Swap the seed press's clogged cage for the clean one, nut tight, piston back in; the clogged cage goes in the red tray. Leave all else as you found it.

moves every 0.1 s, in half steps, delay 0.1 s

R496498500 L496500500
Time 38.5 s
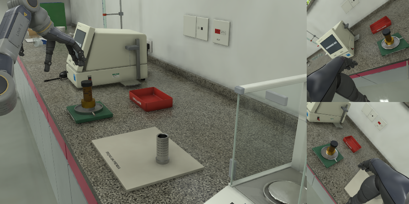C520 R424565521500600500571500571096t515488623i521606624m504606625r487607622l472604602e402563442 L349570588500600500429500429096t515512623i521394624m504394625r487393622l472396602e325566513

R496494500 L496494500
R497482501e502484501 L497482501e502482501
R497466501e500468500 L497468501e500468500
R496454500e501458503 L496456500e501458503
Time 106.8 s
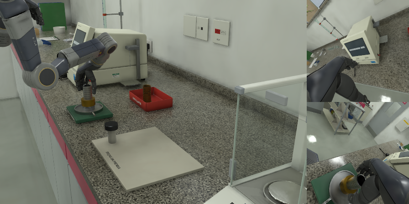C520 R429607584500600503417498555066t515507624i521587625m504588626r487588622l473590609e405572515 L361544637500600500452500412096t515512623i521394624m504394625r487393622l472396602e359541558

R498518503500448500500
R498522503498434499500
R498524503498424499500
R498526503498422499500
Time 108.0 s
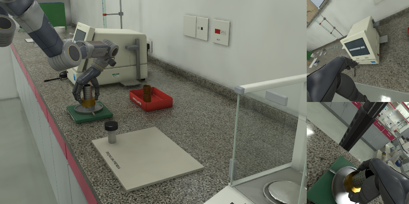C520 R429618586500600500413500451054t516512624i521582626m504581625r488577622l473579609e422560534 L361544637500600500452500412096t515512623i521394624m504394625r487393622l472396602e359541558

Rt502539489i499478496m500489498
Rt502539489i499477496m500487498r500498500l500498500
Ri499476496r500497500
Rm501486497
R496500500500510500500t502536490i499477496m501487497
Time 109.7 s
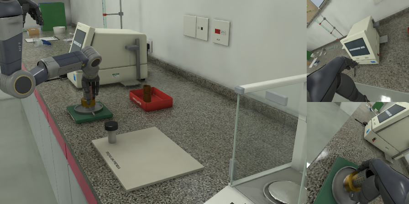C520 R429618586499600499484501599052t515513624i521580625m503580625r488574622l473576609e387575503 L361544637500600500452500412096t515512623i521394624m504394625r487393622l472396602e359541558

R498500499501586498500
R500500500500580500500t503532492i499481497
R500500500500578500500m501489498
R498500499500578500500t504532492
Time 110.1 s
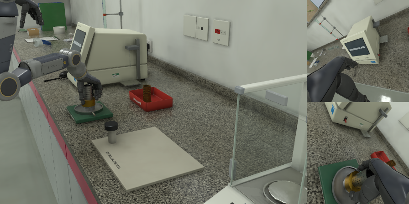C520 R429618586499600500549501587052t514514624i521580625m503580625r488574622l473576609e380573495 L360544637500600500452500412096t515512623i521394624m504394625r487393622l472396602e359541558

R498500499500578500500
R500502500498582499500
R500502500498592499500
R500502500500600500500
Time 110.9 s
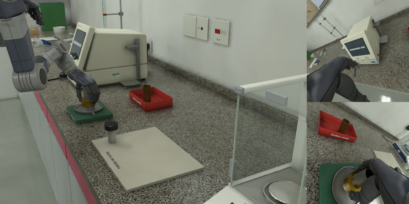C520 R429618586500600501594500466051t515514624i521580625m504580625r488574622l473576609e398573517 L360544637500600500452500412096t515512623i521394624m504394625r487393622l472396602e359541558

R499500497499582502500e519474571
R499500497499552502500t503531493i499482497
R499498497501540503500e488488535
R499498497502536501500e462490535
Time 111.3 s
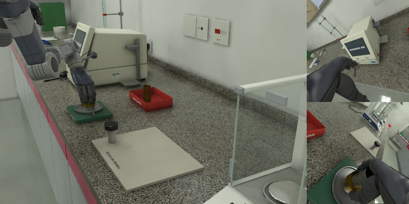C520 R429618586501600500556499417052t515514624i521580625m504580625r488574622l473576609e403568532 L361544637500600500452500412096t515512623i521394624m504394625r487393622l472396602e359541558

R499500497500536500500e458488537
R499500497500538500500t503530493i499483497m500490498e466486540
R499500497502544501500e471480543
R499500497501548503500t503525495i499485498m500492498e479474546
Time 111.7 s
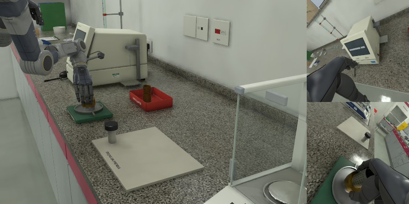C520 R429618586501600500531500405052t515514624i521580625m504580625r488574622l473576609e394566539 L360544637500600500452500412096t515512623i521394624m504394625r487393622l472396602e359541558

R497500498499536502500t501511499i500494500m501496500
R497500498500518500500t500499500i500501500m501500500r500501500l500501500
Rt499498500i500502500m500502500r500502500l500502500
R498500499500502500500t500498500i500503500m500503500r500504500l500504500
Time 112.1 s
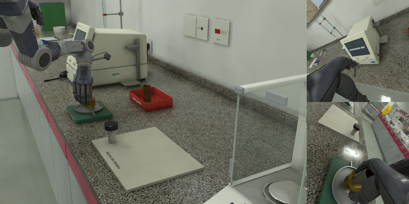C520 R429619586500600500505500400054t515512624i521581626m504581625r488574622l473577609e392562546 L361544637500600500452500412096t515512623i521394624m504394625r487393622l472396602e359541558

Rt500497500i500504500m500504500r500505500l500505500
R498498499t500494500i500504500m500505500r500511500l500509500
Rt500496500i500501500m500502500r500509500
Rt500499500
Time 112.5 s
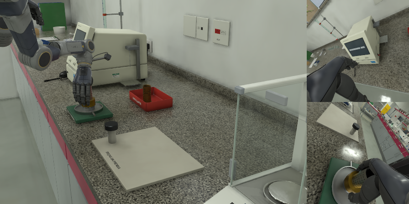C520 R429619586500600500503500400062t515508624i521586625m504585625r487581622l473584610e392562546 L361544637500600500452500412096t515512623i521394624m504394625r487393622l472396602e359541558

R498498499501484498500l500501500
R499498497501464498500
R499500497500432500500t500501500
R499500497500402500500
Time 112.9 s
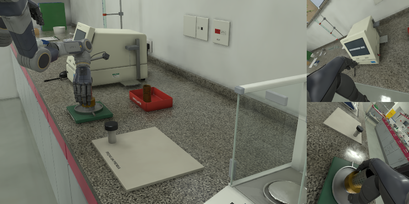C520 R429619586500600500517500401064t515507624i521586625m504586625r487587622l472588609e391564543 L361544637500600500452500412096t515512623i521394624m504394625r487393622l472396602e359541558

R497500498500390500500
R497498498500388500500
R499498497500386500500
R499500497500386500500
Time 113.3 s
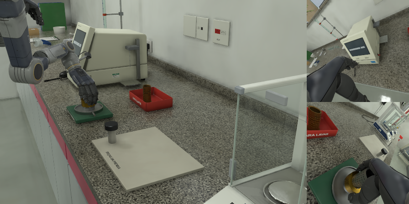C520 R429619586500600500583500444063t515507624i521586625m504586625r487587622l472588609e389572525 L360544637500600500452500412096t515512623i521394624m504394625r487393622l472396602e359541558

R498500499502386501500
R498500499502386501500
R498500499500396500500
R499498497501410498500
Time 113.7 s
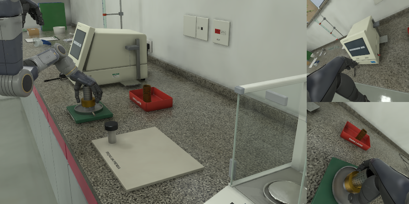C520 R429619586499600500596501528063t515507624i521586625m504586625r487587622l472588609e387574501 L361544637500600500452500412096t515512623i521394624m504394625r487393622l472396602e359540558

R501498498503416499500
R503500499502420501500
R501500498500424500500
R500500500500424500500
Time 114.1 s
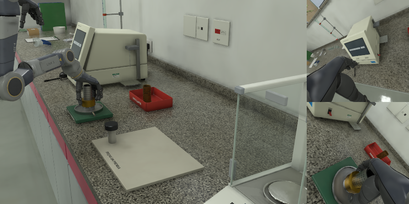C520 R429619586500600500558501582063t515507624i521586625m504586625r487587622l472588609e384573492 L361544637500600500452500412096t515512623i521394624m504394625r487393622l472396602e359540558

R500500500502422501500
R498498499502422501500
R498498499501418498500
R498498499501406498500
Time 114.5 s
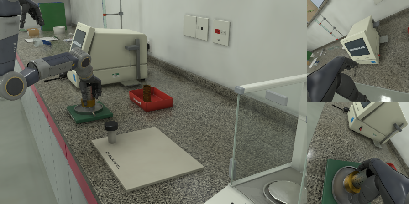C520 R429619586499600500503500600063t515507624i521586625m504586625r487587622l472588609e385574499 L361544637500600500452500412096t515512623i521394624m504394625r487393622l472396602e359540558

R498498499500394500500
R497498501500388500500e553484608
R497498501500386500500
R497498498500384500500
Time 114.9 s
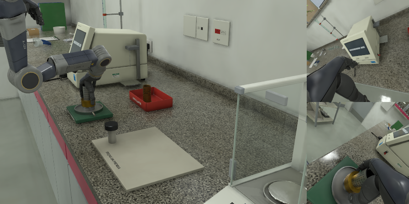C520 R429619586500600500432500573063t515507624i521586625m504586625r487587622l472588609e393573519 L361544637500600500452500412096t515512623i521394624m504394625r487393622l472396602e359541558

R498498496500384500500
R499498497500386500500
R499498497499392497500t500505500i500495500m500495500r500495500l500496500
R499498497501418498500t500501500i500497500m500496500r500494500l500494500
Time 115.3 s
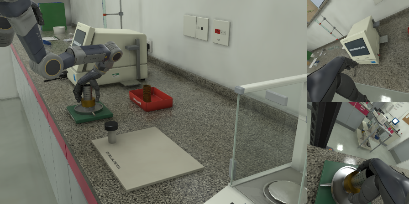C520 R429619586499600500400499494063t515507624i521586625m504586625r487587622l472588609e406566535 L361544637500600500452500412096t515512623i521394624m504394625r487393622l472396602e359541558

R497500498500452500500t500512500i500495500r500494500l500495499
R497500498500496500500t501525496i500488499m500495499r500496500l500497499
R498498499500538500500t503538491i499481497m500491498
R497498498500576500500t503538490i499480497m500490498
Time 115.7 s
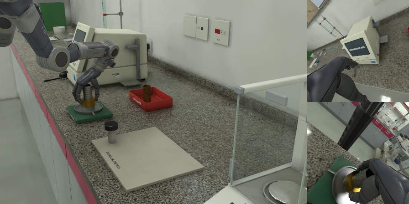C520 R429619586500600500410500457053t515513624i521582626m504582625r488580622l473581609e410562539 L361544637500600500452500412096t515512623i521394624m504394625r487393622l472396602e359541558

R494498499500602500500t504539488i499476495m500487497r500496500l500496500
R494498499500614500500m501486497
R493500500500616500500
R494500501500616500500t504538489
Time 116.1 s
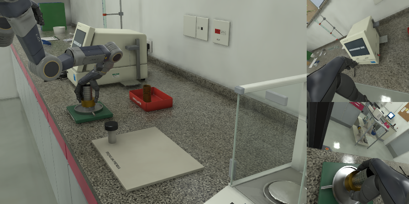C520 R429619586500600500403500525051t515515624i522581625m504581625r488576622l473578609e402569530 L361544637500600500452500412096t515512623i521394624m504394625r487393622l472396602e359541558

R496500500500616500500t503537490i499479496m500488498
R497500501500616500500t503534491i499481497m500490498
R497500501500612500500t503531492i499482497
R497500501501600498500t503529494i499484498m501491499
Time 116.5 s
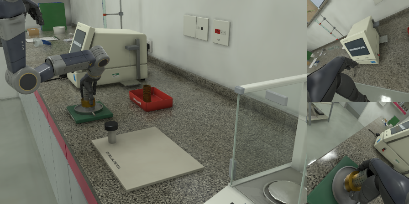C520 R429619586500600499456501590051t514514624i522581625m504581625r488575622l473577609e389574512 L361544637500600500452500412096t515512623i521394624m504394625r487393622l472396602e359541558

R500498500503590499500t503527494
R500498500503584499500t504526495i499485498m500492499
R499500502500580500500
R499500502500576500500t503528494i498483498m500491498
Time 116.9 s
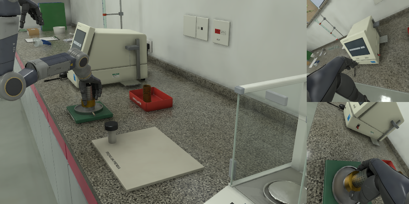C520 R429619586500600500525500597052t515514624i522581625m504581625r488575622l473577609e384574495 L361544637500600500452500412096t515512623i521394624m504394625r487393622l472396602e359540558

R498500499501576498500t503530493
R498500499501580498500t503532492i499482497m501491498
R500500500500584500500t503534491i499480496m501490498
R500500500499594502500t503535491m501489498
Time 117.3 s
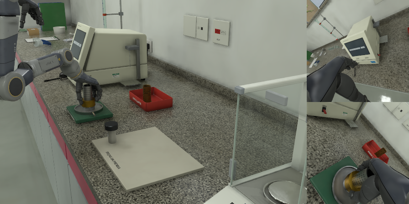C520 R429619586500600500575500567052t515514624i521581626m504581625r488575622l473577609e385574493 L361544637500600500452500412096t515512623i521394624m504394625r487393622l472396602e359540558

R500500500499606502500
R500500500498612499500
R501500498498614499500t503534491m500490498e503492613
R501500498499614502500
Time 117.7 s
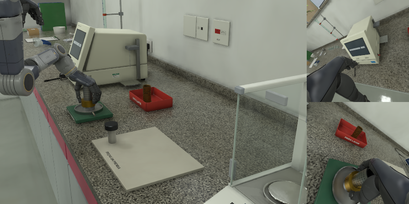C520 R429619586500600501600500496051t515514624i521581625m504581625r488575622l473577609e389574509 L360544637500600500452500412096t515512623i521394624m504394625r487393622l472396602e359541558

R499500497499614502500t504533492i499482497
R499500497499614502500t504531492i499483497m501491498
R499498497499614502500t504531493i499483498
R498498496499600502500t504530493
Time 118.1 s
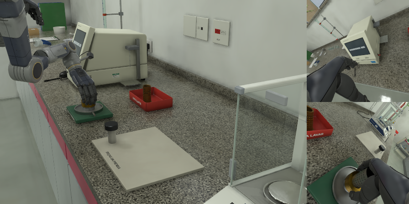C520 R429619586501600501561500421052t515514624i521581625m503581625r488575622l473577609e388569533 L360544637500600500452500412096t515512623i521394624m504394625r487393622l472396602e359541558

R498498496499576502500t504529494i500484498
R498498496501548503500t501514498i500492499m500496499
R498498496501524503500t499500500i500500499m499500500
Rt500498500i499501500m500501500r500502500l500502500
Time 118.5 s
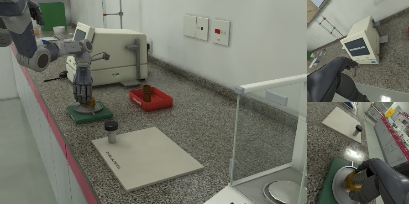C520 R429619586500600500508500400052t515514624i521581625m504581625r488575622l473577609e391562545 L361544637500600500452500412096t515512623i521394624m504394625r487393622l472396602e359541558

R498498496500502500500t500498500i499503500m500503500r500504500l500504500
Rt500497500i500504500m500504500r500505500l500505500
Rt500493500i500505500m500505500r500510500l500510500
Rt500495500i500502500m500502500r500508500
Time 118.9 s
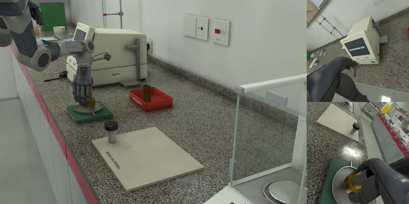C520 R429619586500600500504500400059t515510624i521584625m503584625r488579622l472581609e391562546 L361544637500600500452500412096t515512623i521394624m504394625r487393622l472396602e359541558

R498500499500488500500t501498500l500504500
R498500499500468500500t501501500i500499500
R498498499500440500500t500502500
R499498497500408500500
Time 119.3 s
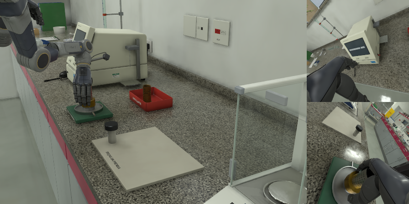C520 R429619586500600500515500401066t515506624i521587625m503586625r487587622l472588609e390563544 L361544637500600500452500412096t515512623i521394624m504394625r487393622l472396602e359541558

R499500497502390501500
R497500498502386501500t500501500
R497500498500386500500
R498500499500386500500
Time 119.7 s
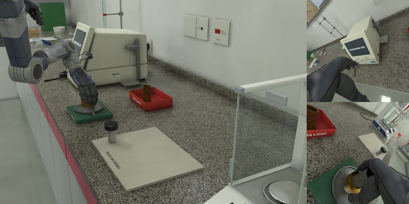C520 R429619586499600500580501441064t515507624i521586625m503586625r488587622l472588609e389572526 L360544637500600500452500412096t515512623i521394624m504394625r487393622l472396602e359541558

R498500499500388500500m501500500
R498498499500388500500
R499498497503394499500
R501498498503406499500
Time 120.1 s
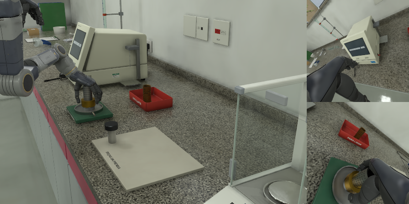C520 R429619586499600499597501524064t515508624i521586625m504586625r488587622l472588609e388575502 L361544637500600500452500412096t515512623i521394624m504394625r487393622l472396602e359541558

R501500498502416501500
R501500498502422501500
R501498498503424499500
R501500498501426498500
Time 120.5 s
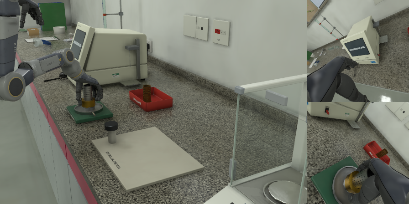C520 R429619586499600500561501579064t515508624i521586625m504586625r488587622l472588609e385574492 L361544637500600500452500412096t515512623i521394624m504394625r487393622l472396602e359541558

R500500500500424500500
R498498499500422500500
R497498501501420498500
R497500501500408500500
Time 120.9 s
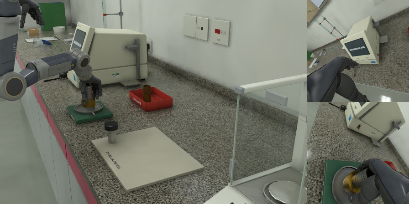C520 R429619586500600499508501600064t515508624i521586625m504586625r488587622l472588609e384574498 L361544637500600500452500412096t515512623i521394624m504394625r487393622l472396602e359541558

R498498499500396500500
R498498499502390501500
R497498498500386500500
R497498498500386500500
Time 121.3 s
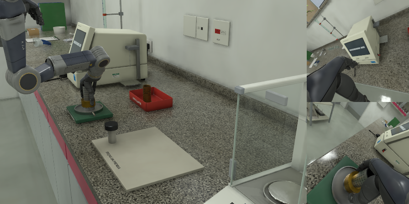C520 R429619586500600500437500578064t515508624i521586625m504586625r488587622l472588609e392573518 L361544637500600500452500412096t515512623i521394624m504394625r487393622l472396602e359541558

R498498499500386500500
R499498497499384497500
R499498497499386497500t500502500i500497500m500498500r500498500l500497500
R499498497500410500500t500511500i500489500m500489500r500490500l500494500
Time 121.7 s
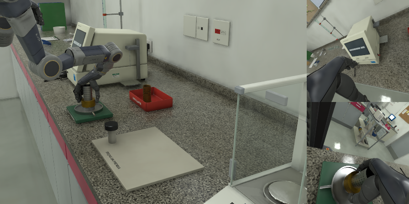C520 R429619586500600500400500500064t515508624i521586625m504586625r488587622l472588609e406566534 L361544637500600500452500412096t515512623i521394624m504394625r487393622l472396602e359541558

R498498499500442500500t500507500i500496500m500498500r500494500e511480531
R497498498500484500500t501519497i500491499m500497499r500496500l500497500
R497498498500524500500t502532493i500484498m500494498
R497500498500564500500t503538490i500480497m500491498
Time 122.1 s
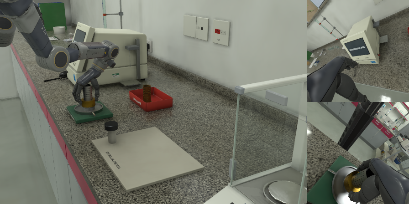C520 R429619586500600500410500456054t515513625i521582625m504582625r488580622l472582609e409562540 L361544637500600500452500412096t515512623i521394624m504394625r487393622l472396602e359541558

R496500500500596500500t504539488i499476496m500488498r500499500l500499500
R494498499500612500500t504539488i499475495m500487498r500495500l500495500
R494498499500616500500
R493500500500616500500t504538489
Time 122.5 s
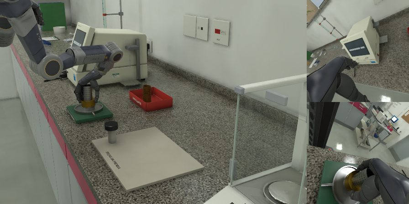C520 R429619586500600500402500518051t515515624i522581625m504581625r488578622l472580609e403568532 L361544637500600500452500412096t515512623i521394624m504394625r487393622l472396602e359541558

R496500500500616500500t504535490i498478496m501489498
R496500500500616500500t503533491i498480497m501491498
R497500501500616500500t503529493i498483498
R497500501500604500500t503527494m500492499
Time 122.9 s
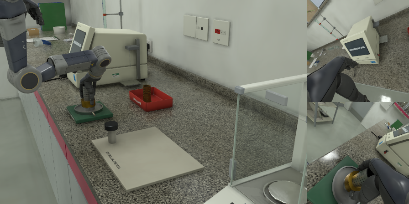C520 R429619586500600499451500587051t515514624i522581625m504580625r488575622l472577609e389574514 L361544637500600500452500412096t515512623i521394624m504394625r487393622l472396602e359541558

R497500501501590498500t503526495
R497500501501584498500i499484498
R500500500501582498500m501493499
R500500500500578500500
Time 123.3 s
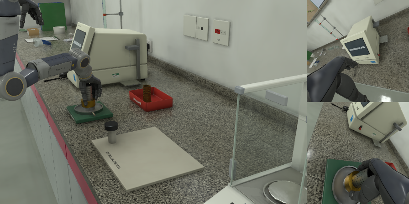C520 R429619586500600499520501598052t515514625i521581625m503580625r488575622l472577609e384574496 L361544637500600500452500412096t515512623i521394624m504394625r487393622l472396602e359541558

R498500499500578500500t503530493i499482497m501492498
R498500499500580500500t503533492i498481497m501491498
R498500499500584500500t503534491i498480496
R500500500500590500500t504536490i499479496m501490498
